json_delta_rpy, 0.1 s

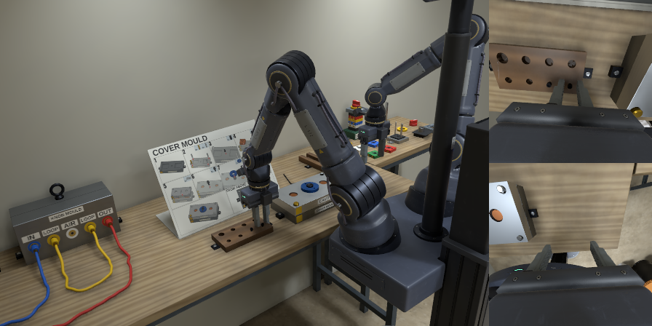R 319 -157 134, 0 0 -100, 1 -100 0, 77. L 350 308 38, 0 0 -100, 0 -100 0, 24. Base. Camera -566 901 732, 78 -47 -41, -54 -84 -7

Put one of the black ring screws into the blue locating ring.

{"left": {"position": {"x": 0.0, "y": 0.1, "z": -0.3}, "rotation": {"roll": 0.0, "pitch": 0.0, "yaw": 0.2}, "grip": 0.00}}
